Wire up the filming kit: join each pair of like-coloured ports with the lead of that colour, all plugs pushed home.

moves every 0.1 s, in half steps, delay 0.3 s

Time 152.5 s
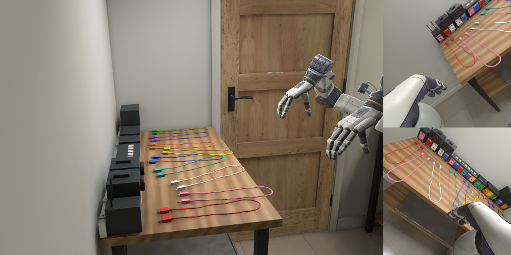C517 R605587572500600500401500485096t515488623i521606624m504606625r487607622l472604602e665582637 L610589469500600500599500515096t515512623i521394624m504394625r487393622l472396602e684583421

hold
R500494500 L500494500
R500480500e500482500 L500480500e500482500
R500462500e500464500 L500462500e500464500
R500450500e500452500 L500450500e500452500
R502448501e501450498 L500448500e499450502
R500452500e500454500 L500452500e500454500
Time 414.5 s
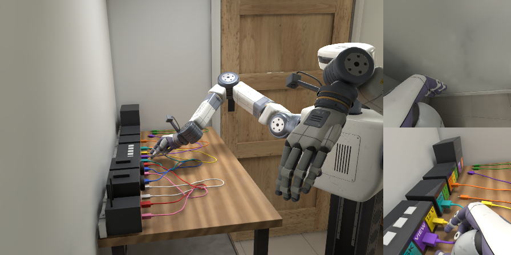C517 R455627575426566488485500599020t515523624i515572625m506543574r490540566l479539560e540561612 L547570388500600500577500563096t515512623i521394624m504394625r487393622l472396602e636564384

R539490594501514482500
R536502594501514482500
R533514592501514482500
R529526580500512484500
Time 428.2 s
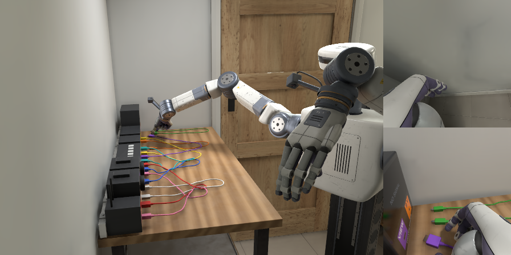C517 R447629662446582519533500594025t515519624i515575625m507543574r490540566l478539560e542562613 L547570388500600500577500563096t515512623i521394624m504394625r487393622l472396602e636564384

R497516501i500495500
R500504500t500503500i500495500
R500504500t500504500i500495500
Rt500504500i500495500
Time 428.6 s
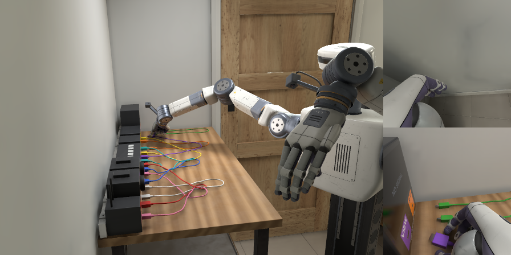C517 R443636664446582519533500594017t515524624i515568625m507543574r490540566l478539560e537569613 L547570388500600500577500563096t515512623i521394624m504394625r487393622l472396602e636564384

R500504500t500504500i501495500
Rt499504500i500495500
Rt499502500i500499500
Rt500511497i502490496m500500499r500500499l501501499
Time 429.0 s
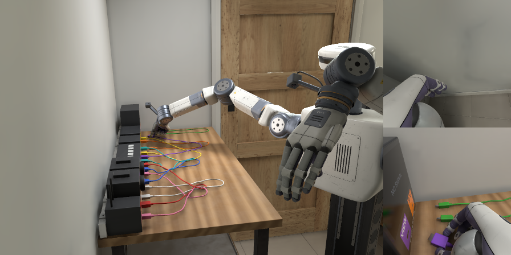C517 R444636664446582519533500594011t516527624i515562626m507543574r490540566l478539560e537570613 L548570388500600500577500563096t515512623i521394624m504394625r487393622l472396602e636564384

Rt501521493i504480492m500500497r500500497l501500497
Rt502529488i505473487
Rt502528489m500500497r500500497l501500497
R500496500t502528489i504473487m500500497r500500497l501501497
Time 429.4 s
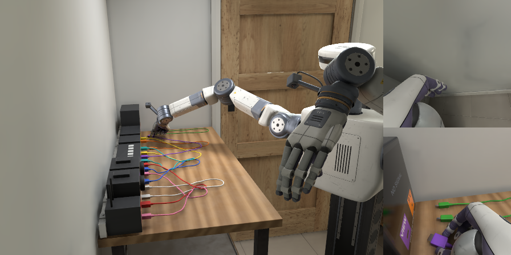C517 R444636664446582519533500594008t516528624i516560625m507544574r490540565l479539559e537570613 L548570388500600500577500563096t515512623i521394624m504394625r487393622l472396602e636564384

R499484502500498500500m500500497
R499472502500492500500t502526490i505474488m500500497r500500497l500500498
R501470503500478500500t501518494i503482493m500500497r500500497l500500498
R502476504500468500500t501512497i502488496m500500497l500500498
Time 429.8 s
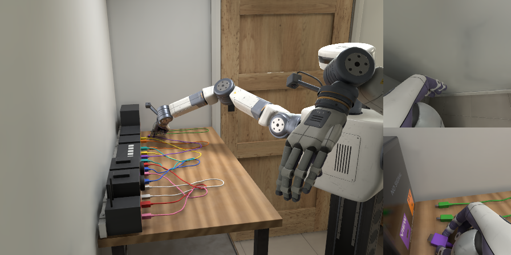C517 R444636664446582519533500594007t516530624i516560625m507544570r490540561l479540555e537570613 L547570388500600500577500563096t515512623i521394624m504394625r487393622l472396602e636564384

R501482505500462500500m500500497r500501498l500501498
R500486507500462500500m500500497
R499486509500460500500r499501499l500501499
R497490512500464500500m500501498r499501499l500501499
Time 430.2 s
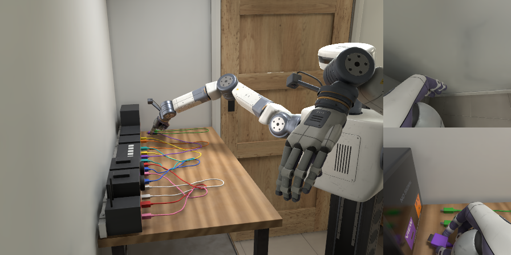C517 R444631664443582510518500598008t516529624i516560625m507544566r491540558l479540553e541564614 L548570388500600500577500563096t515512623i521394624m504394625r487393622l472396602e636564384

R490494517500470500500
R481502516500476500500
R475508511r500501499
R478508505
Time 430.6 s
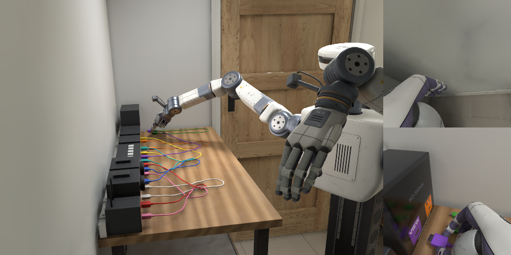C517 R443628666443582495491500600008t516529624i516560625m507544563r490541557l478541552e547562617 L548570388500600500577500563096t515512623i521394624m504394625r487393622l472396602e636564384

R487504502
R496500500
hold
hold
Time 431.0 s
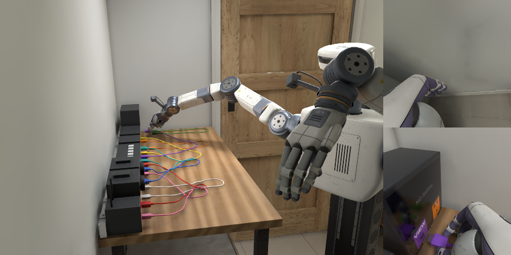C517 R439629668443582490483500599008t516529624i516560625m507545563r490542556l478541551e545568618 L547570388500600500577500563096t515512623i521394624m504394625r487393622l472396602e636564384

R493502500497500501500
R485502498495498501500
R485502498
R489502498
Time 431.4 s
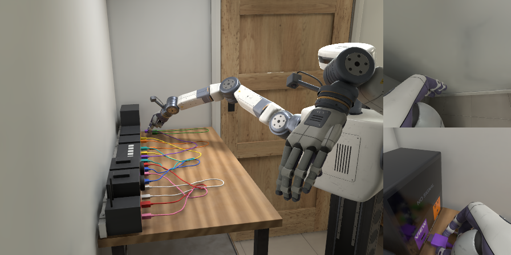C517 R439629668443582490483500599008t516529624i516560625m507545563r490542556l478541551e545569618 L548570388500600500577500563096t515512623i521394624m504394625r487393622l472396602e636564384

R494498499
R497496498
R498500499
R497506501
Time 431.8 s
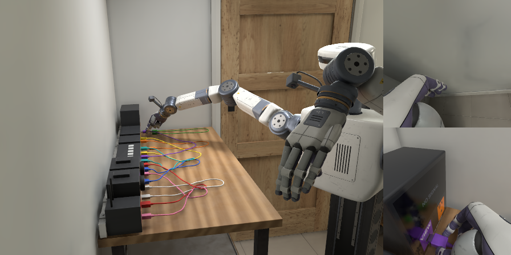C517 R436630667443581488482502598008t516529624i516560625m507545563r490542556l478541551e543572618 L547570388500600500577500563096t515512623i521394624m504394625r487393622l472396602e636564384

R496504500
R495500497
R493498496t503515496i502487496r500501500
R493502496t504518494i503484494
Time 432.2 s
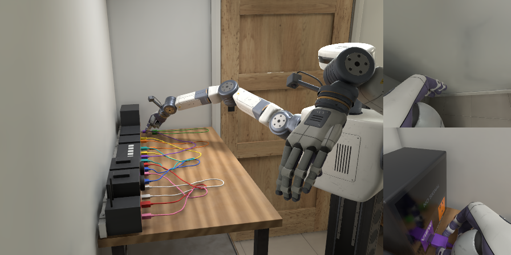C517 R435630667443581488482502598008t515529624i516560625m507545563r490542556l478541551e543572618 L548570388500600500577500563096t515512623i521394624m504394625r487393622l472396602e636564384

R492504498t504521493i503481493
Rt504523492i504478491
Rt505525491i505475489
R495502497t505527489i505472487
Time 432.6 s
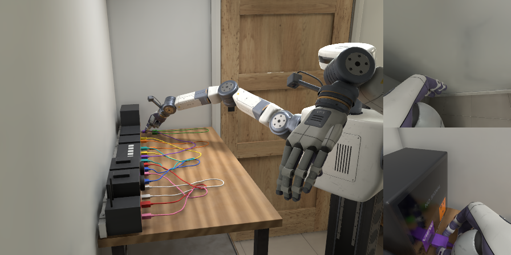C517 R435629667443581488483502598008t515530624i516560625m507545563r490543556l478541551e542573618 L548570388500600500577500563096t515512623i521394624m504394625r487393622l472396602e636564384

hold
hold
R494500494
R494500491
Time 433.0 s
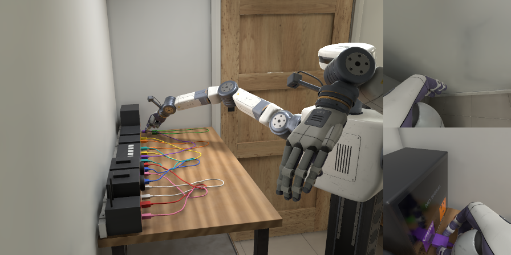C517 R435629667443581488483502598007t515531624i516560625m507545563r490543556l478541551e542573618 L548570388500600500577500563096t515512623i521394624m504394625r487393622l472396602e636564384

R492502490
R489504491
R487506490
R485506491
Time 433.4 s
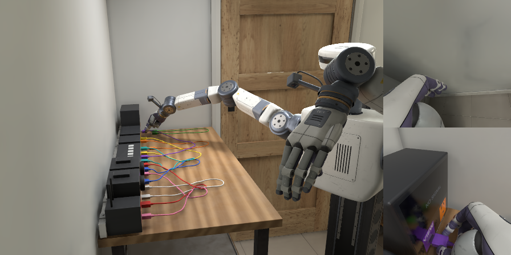C517 R435629667443581489483502599007t515531624i517561625m507545563r490543556l478541551e542573618 L548570388500600500577500563096t515512623i521394624m504394625r487393622l472396602e636564384

R485506491t506526490i504472487
R483506490
R482508487
R480510486
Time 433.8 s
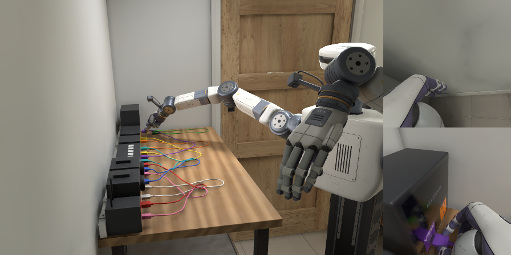C517 R434629667443582489483502599006t514531623i517561625m507545563r490543556l478541551e541573617 L548570388500600500577500563096t515512623i521394624m504394625r487393622l472396602e636564384

hold
R479512488t504526490
hold
R483510490
